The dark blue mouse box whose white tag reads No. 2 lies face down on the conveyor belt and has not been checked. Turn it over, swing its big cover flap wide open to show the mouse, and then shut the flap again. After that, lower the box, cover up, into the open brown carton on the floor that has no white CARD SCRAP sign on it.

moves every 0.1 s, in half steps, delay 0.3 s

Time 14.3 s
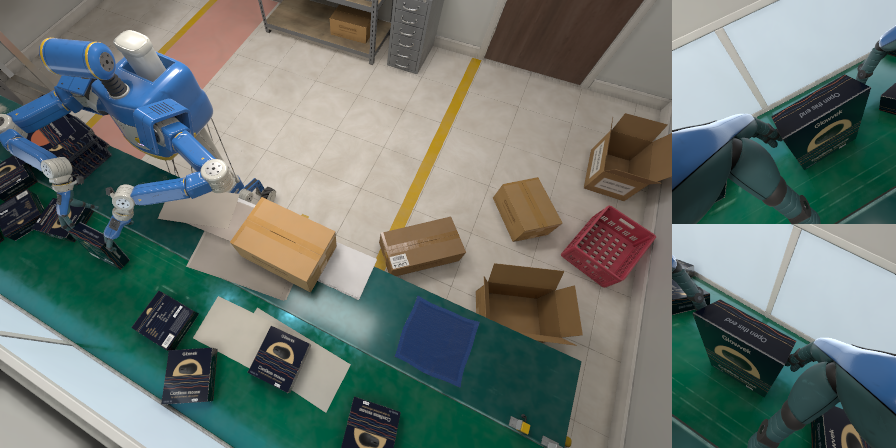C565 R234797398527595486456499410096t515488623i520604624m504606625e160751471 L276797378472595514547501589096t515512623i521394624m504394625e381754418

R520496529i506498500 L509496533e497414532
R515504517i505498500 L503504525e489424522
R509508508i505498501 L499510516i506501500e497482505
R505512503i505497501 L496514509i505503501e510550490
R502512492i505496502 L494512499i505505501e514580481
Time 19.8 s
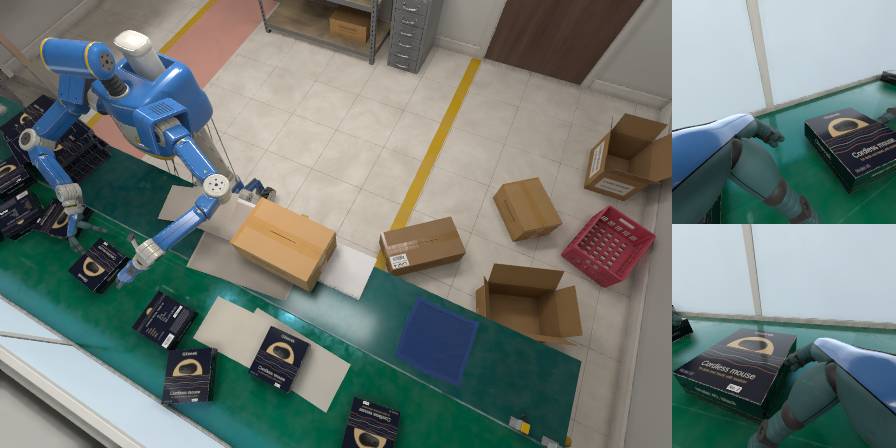C565 R227824380556574464446500416096t515488623i521606624m504606625e159784482 L284809343452582532554500584096t515512623i521396625m504394625e373776413

R509470496495500495500 L502474500
R511462494495500493500 L500468502
R514452493 L497458503
R513450495497500495500 L497456505
R509466496 L499470506
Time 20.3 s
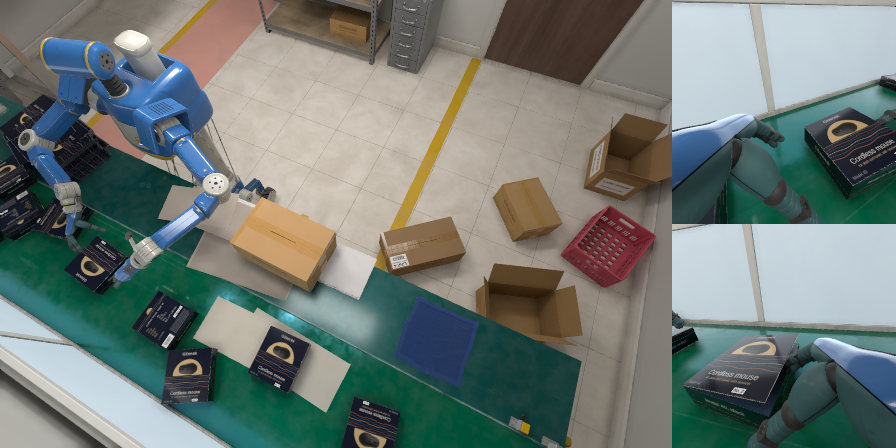C565 R229818378559571461446499416096t515488623i521606624m504606625e159783481 L285804342452582531554500584096t515512623i521396625m504394625e373774412

L499486504
hold
hold
R507484497502500502500 L500494502
R518470492 L497490503
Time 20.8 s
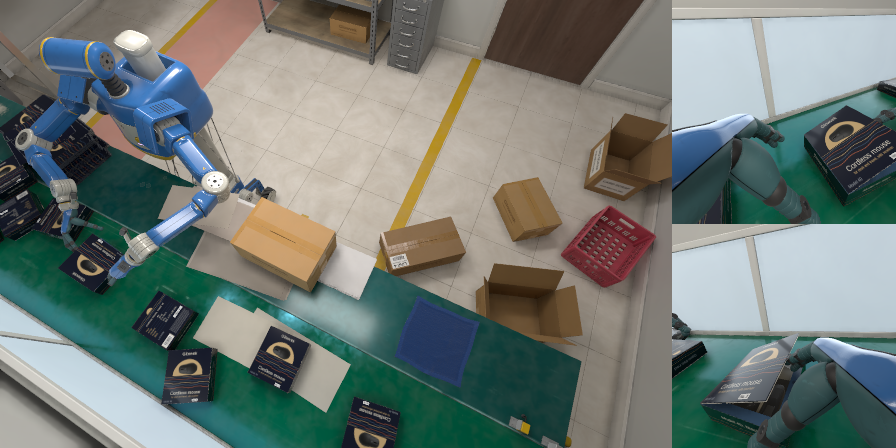C565 R232810377561569460445500416096t515488623i521606624m504606625e160781479 L285798343452582531554500584096t515512623i521396625m504394625e373771412

R532450482503498505500 L492484507
R542438476505500507500 L487484512
R552428468506500511500 L489486512
R561432464508500512500 L492490509
R570438460506500511500
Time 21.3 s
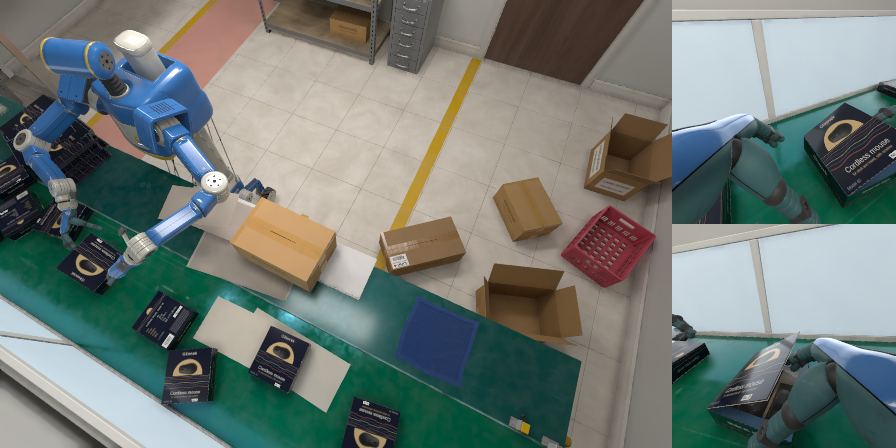C565 R236804374559571462446500416096t515488623i521606624m504606625e163775472 L284796343451582531554500584096t515512623i521396625m504394625e373771411

R575448455506500510500 L497496503502500502500
R580462450504500509500
R583474448504500509500 L502498500503500505500
R587488449504500509500 L509504498503500505500
R585502449506500510500 L518512494505500507500
